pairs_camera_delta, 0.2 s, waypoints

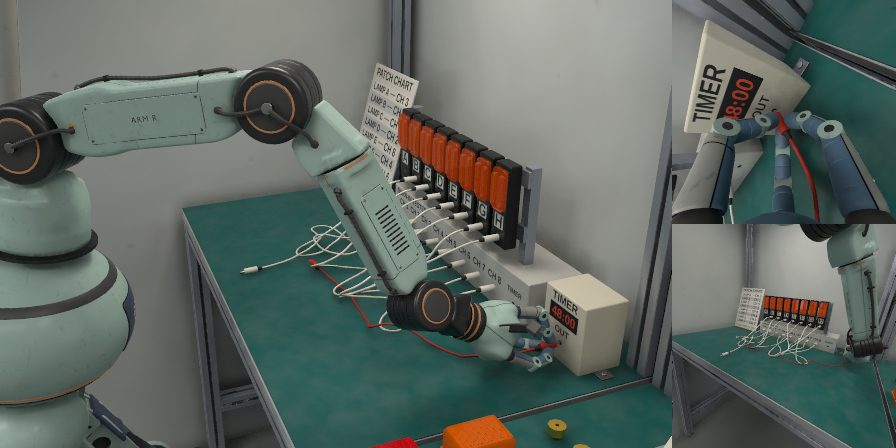R 328 194 1165, 83 31 47, -44 88 19, 7, tips 0 -15 144, 9 4 146, -10 4 145. Base. Camera 681, -2 -92 -40

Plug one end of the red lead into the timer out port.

position x=+8 y=-2 z=+4 grip=+12 thumb thumb_x=+0 thumb_y=+20 thumb_z=-12 index index_x=-30 index_y=-16 index_z=-25 middle middle_x=+30 middle_y=-15 middle_z=-24 | base forward=+0 left=+0 turn_left=+0.0
